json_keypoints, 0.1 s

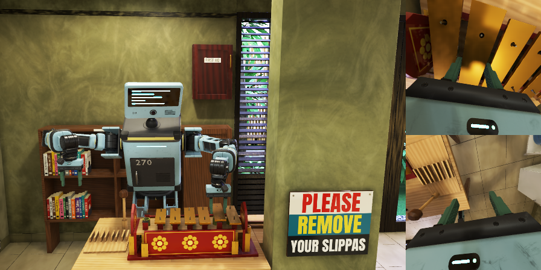R 481 -368 1013, 0 0 -100, 0 -100 0, 70. L 646 338 923, 0 0 -100, 0 -100 0, 51. Base. Camera 2189 156 1538, -98 7 -17, 7 100 1
{"right": {"points": [480.7, -367.4, 1132.7, 480.8, -322.7, 1012.7, 480.4, -412.5, 1012.8]}, "left": {"points": [645.4, 337.5, 1042.6, 645.6, 302.4, 922.5, 645.6, 373.2, 922.7]}, "base": [0.0, 0.0, 0.000]}

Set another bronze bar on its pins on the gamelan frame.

{"right": {"points": [480.1, -367.7, 1132.8, 480.3, -323.0, 1012.8, 479.9, -412.7, 1012.9]}, "left": {"points": [644.5, 337.8, 1039.6, 644.7, 308.8, 919.5, 644.7, 367.6, 919.7]}, "base": [0.1, 0.2, 0.000]}
